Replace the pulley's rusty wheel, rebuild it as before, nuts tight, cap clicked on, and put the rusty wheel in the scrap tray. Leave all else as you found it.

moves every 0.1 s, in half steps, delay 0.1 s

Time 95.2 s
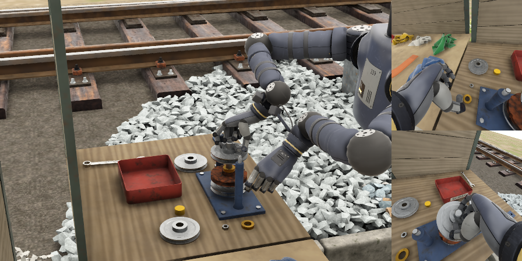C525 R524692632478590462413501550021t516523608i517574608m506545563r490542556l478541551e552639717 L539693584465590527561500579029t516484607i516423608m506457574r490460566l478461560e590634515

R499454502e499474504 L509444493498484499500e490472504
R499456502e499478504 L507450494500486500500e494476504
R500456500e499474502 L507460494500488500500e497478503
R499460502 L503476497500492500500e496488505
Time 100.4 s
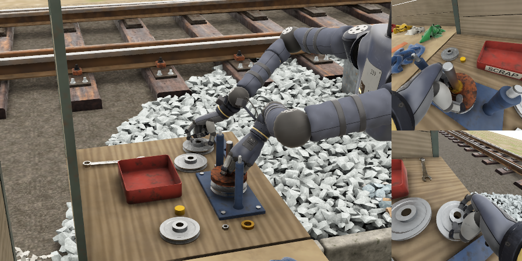C525 R501726709478590462413500550021t517524608i517574608m506545562r490543556l478542551e587646762 L524710633462590522550500587028t516483607i516424608m506457574r490460566l478461560e559645569

R503496499t500497500i500503500 Lt500497500i500505500
R503486499t499497500i499504500 Li501505500
R503474499t499493500i499505502m500499503r500499502l500499501 Lt500498500i500501500
R503462497t499495500i499503501m500499507r501497503l501497503 Lt500500499i501504498
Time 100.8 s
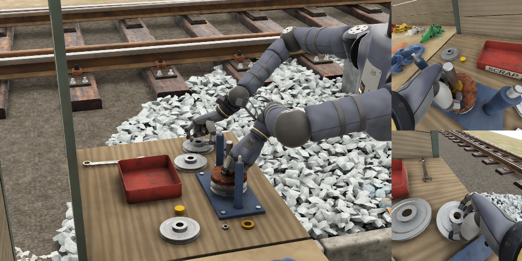C525 R501725709478590462413500550025t517521608i516577608m506545562r490543556l478542551e587646763 L524710633462590522550500587020t517478607i517429608m506457574r490460566l478461560e559645569

R505454493i500500499m500499509r500498506l500499504 Lt500494498i501509496m500500497r500500498l501499498
R509450484r500499504l501499503e502476505 Lt501488495i503514493r500500497
R512448475m500500505l501500506 Lt501487496i503515493m500500497l501499497
R515448469r500500502 L502494501t502484495i503515494m500500497r500500497
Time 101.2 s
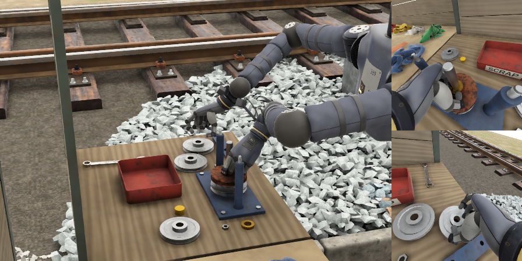C525 R502716707478590462413500550030t516516608i516579608m506543571r490540561l478540554e589642764 L524710633462590522550500587019t517478606i517431607m506456572r490460564l479461558e559645569

R515450467r500500502 L500490500i502516494m500500497r500500497l500500498
R515448467r500500502 L500486500m500500497r500500497l500500498
R515450467r500500502 L501480498i502516493m500500497r500500497l500500498
R515450467r500500502 L501466498
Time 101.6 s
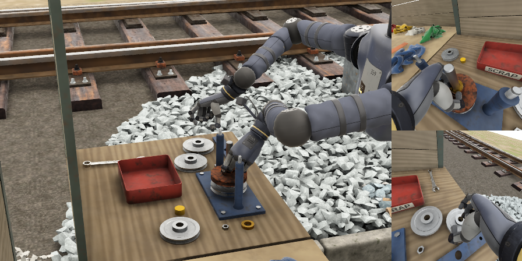C525 R506703700478590462413500550030t516516608i516579608m506543574r490540564l479539559e589638765 L524707633462590522550500587018t517477607i517431608m506456568r490460560l479460555e559644568

R516450465r500500502 L500456500t501486495i503514494m500500497r500499497l500499498
R516448465e491480496 L500452500t500491497i501510496m500500497l500499498e496470499
R515448467t500500499 L500450500t500493497i501509496l500499498e497470497
R515450467 L500448500t501491497i501510496m500499498r499499499l500499498e498468495
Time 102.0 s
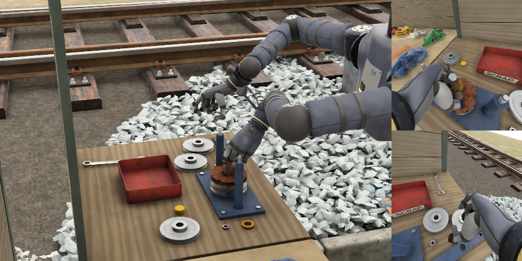C525 R509693693478590462413500550030t516516608i516579608m506543574r490540566l479539559e587635764 L524699633462590522550500587018t517477607i518431608m506456565r491459558l479459553e559640567

R515452469 L500450500t501489496i502512495r499499499
R513456473 L500450500t501488495i502513494
R512464477 L500454500t501486495i503515493r500499499
R508478486 L500468500t501484494i503516492r500498499
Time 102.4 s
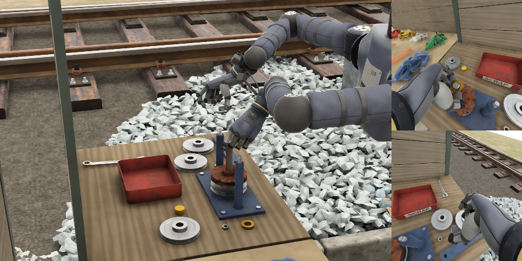C525 R513682686478590462413500550030t516516607i516579608m506543574r490540566l479539559e584632762 L524687633462590522550500587019t517477607i517431608m506455563r490458556l478458551e558633566

R503490493 L500484500
R501496498
R500498500 L500498500
hold
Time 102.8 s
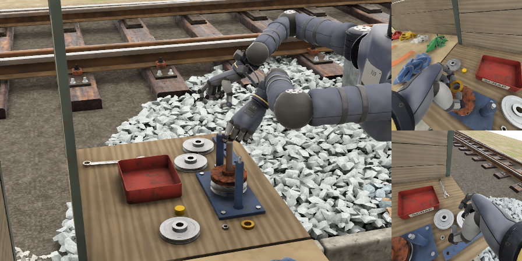C525 R514680685478590462413500550030t516516607i516579608m506543574r490540566l479539559e584631762 L524684633462590522550500587019t517477607i517431608m506455563r490457556l478458551e558632566

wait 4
R498500499 L500502500
hold
L500500500
hold
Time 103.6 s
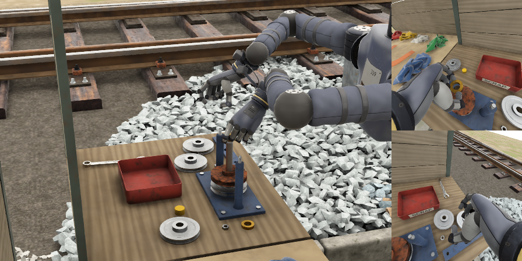C525 R513679685478590462413500550030t516516607i516579608m506543574r490540566l479539559e584631762 L524684633462590522550500587019t517477607i517431608m506455563r490457556l478458551e558632566

hold
L530502489
R502500494 L562508473e504502478
R507500466 L575520457
R513500436 L574532446
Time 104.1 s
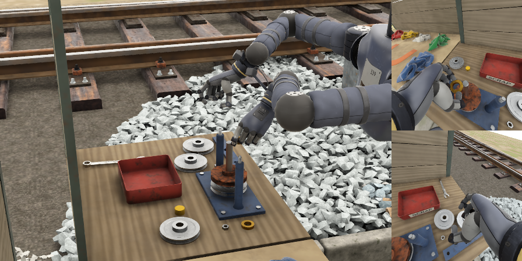C525 R513680684478590462413500550030t516516607i516579608m506543574r490540566l479539559e583631762 L532685629462590522550500587019t517477607i517431608m506455563r490457556l478458551e559632564

R515500413e437496449 L560550438
R517502403 L542564433
R519502400 L529572432t502486495i503514494e524530445
R521502399 L522572434t501491497i501510496m500499499e529530445
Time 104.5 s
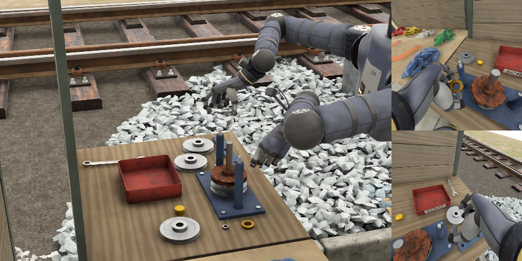C525 R518680662479590462413500550030t516516607i516579608m506543574r490540566l479539559e567632746 L545699614462590522550500587019t517477607i517431608m506455563r490457556l478458551e564640550

R521500401 L518572434t501493497i501509496e535536441
R521502401 L519574432i501508497e540540443
R520508402 L518572434e551552437
R516518412 L517570442e564568437
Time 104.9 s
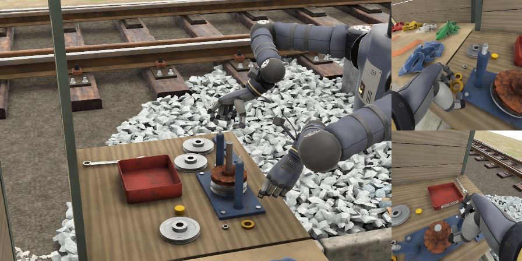C525 R522680643478590462413500550030t516516607i516579608m506543574r490540566l479539559e557632731 L548713601462590522550500587019t518477607i517431608m506454562r490457556l478458551e570646540

R512542444 L512564460e561570456
R507564477 L507556477e549560474
R503576499 L503544493e537550489
R499578504 L502534501e527540496
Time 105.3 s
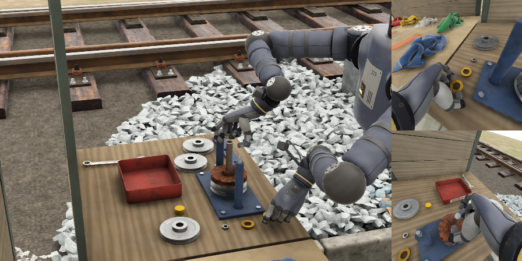C525 R524693632478590462413500550030t516516607i516579608m506543574r490540566l479539559e552640717 L551728593462590522550500587019t518477607i517431608m506454562r490457556l478458551e584663529

R500578500 L500520500e520528499
R501574498 Le513516499
R503562499 L501500498
R501548503
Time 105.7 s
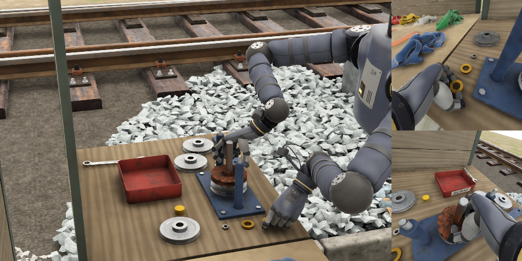C525 R524708632478590462413500550030t516516607i516579608m506543574r490540566l479539559e553647716 L551731593462590522550500587019t518477607i517431608m506454562r490457556l478458551e587667529

R499528502
R499512502
Rt500499500 Lt500494498
hold
